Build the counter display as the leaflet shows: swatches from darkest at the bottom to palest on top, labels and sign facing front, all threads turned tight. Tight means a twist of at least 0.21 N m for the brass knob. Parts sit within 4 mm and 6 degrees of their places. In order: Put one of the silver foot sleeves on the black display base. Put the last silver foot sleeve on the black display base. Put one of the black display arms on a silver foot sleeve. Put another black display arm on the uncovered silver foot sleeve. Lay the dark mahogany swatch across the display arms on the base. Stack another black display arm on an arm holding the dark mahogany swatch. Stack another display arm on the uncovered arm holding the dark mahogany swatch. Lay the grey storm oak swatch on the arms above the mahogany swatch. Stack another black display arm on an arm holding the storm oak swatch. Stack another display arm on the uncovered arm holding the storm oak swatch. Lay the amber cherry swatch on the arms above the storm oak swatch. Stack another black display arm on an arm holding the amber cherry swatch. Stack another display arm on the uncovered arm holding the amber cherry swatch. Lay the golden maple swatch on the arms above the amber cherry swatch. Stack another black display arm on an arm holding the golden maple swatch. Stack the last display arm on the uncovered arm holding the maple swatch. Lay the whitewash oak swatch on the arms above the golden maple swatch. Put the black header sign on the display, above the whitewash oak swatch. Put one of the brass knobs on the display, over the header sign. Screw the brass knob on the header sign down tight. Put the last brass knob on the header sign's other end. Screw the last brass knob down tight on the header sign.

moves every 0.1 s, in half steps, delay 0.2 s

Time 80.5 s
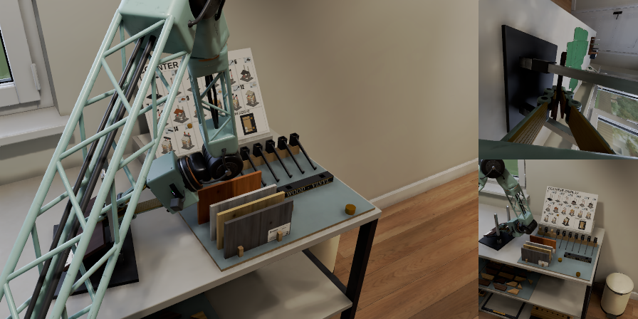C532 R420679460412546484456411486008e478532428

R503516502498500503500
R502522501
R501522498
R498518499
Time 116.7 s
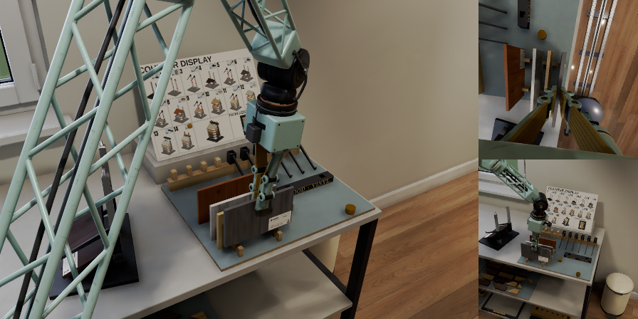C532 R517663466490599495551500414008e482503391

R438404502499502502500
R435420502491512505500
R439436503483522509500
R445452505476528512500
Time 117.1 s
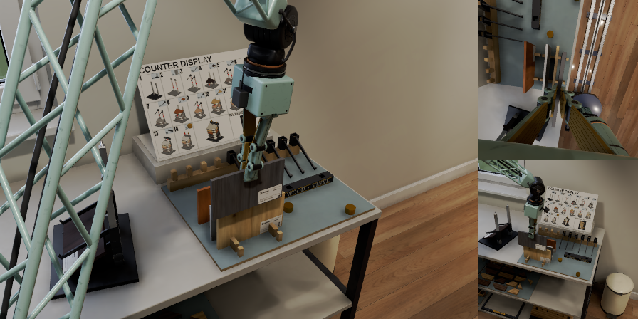C532 R508642467491599495550500414008e473495381

R449462503475530513500
R450468502475532513500
R453468501476532512500
R455470503476532512500
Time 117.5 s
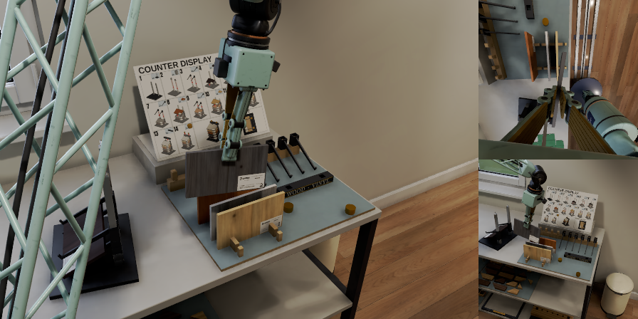C532 R496630467484597484534490406008e469495384

R456474504476532512500
R458476502476532512500
R458476502476532512500
R458478502476532512500
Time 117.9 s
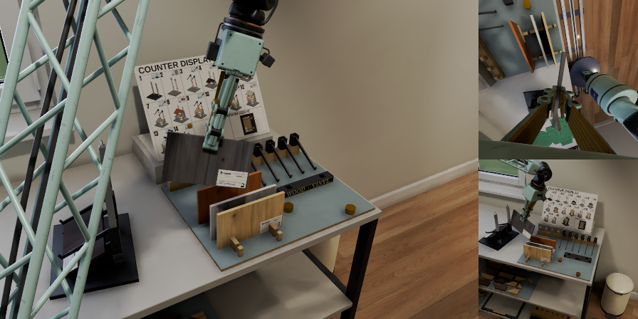C532 R487624468473592473513476404008e470499390

R458478502476532512500
R457480500476532512500
R459480501477532513500
R459480501477532513500
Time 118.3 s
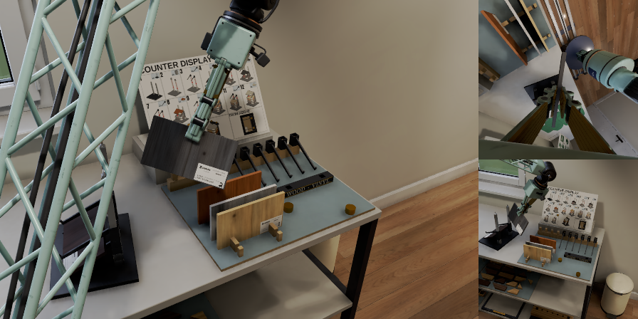C532 R478619468460585466493460408008e472502395

R459480501476532512500
R456482501476532512500
R456484501476532512500
R456484498476532512500
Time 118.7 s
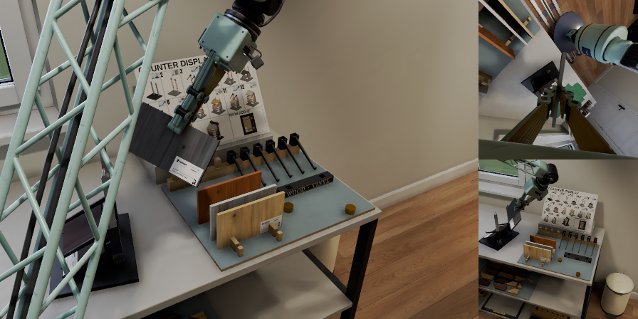C532 R469615468447576464477446419008e474505398

R456486498476532512500
R454486497476534512500
R453488499476534512500
R450490496476532512500
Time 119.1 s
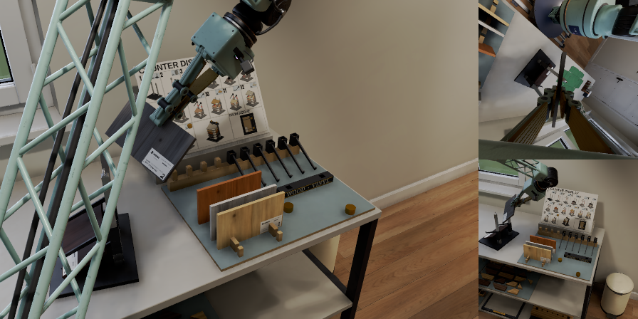C532 R460611468434566465465432436008e475505399

R448494495477532510500
R445498492477532510500
R442502493477532510500
R436510491477532510500
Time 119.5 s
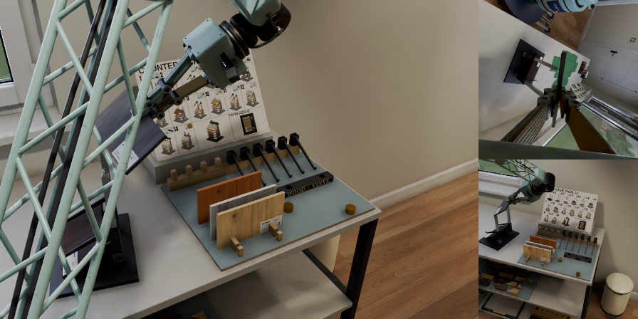C532 R450609468422556472458420458008e475504397

R431520484478530508500
R424538476485520506500
R418558474493510502500
R420576476
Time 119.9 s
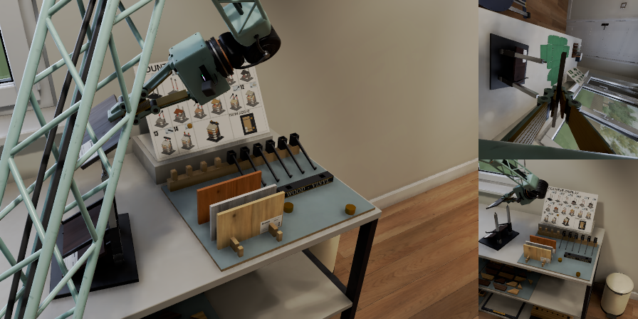C532 R436611466413547482457412481008e473502393

R432588477
R458602485
R482612494
R498616499
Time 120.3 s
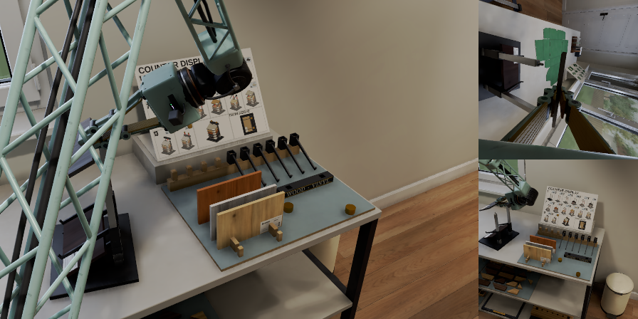C532 R420626461412545484457411486008e468503397

R503616500
R506608502
R506596502
R507576501
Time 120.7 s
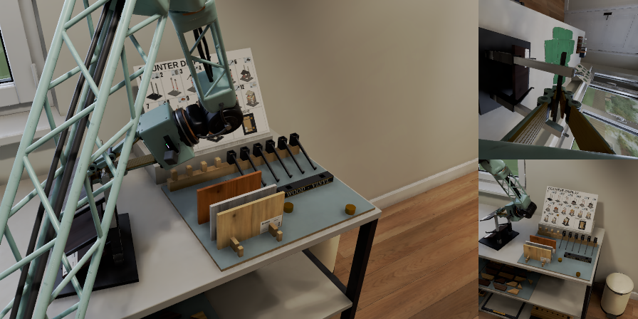C532 R418649460411543484458410486008e472514411

R507554501
R506532502
R504518501
R503508500
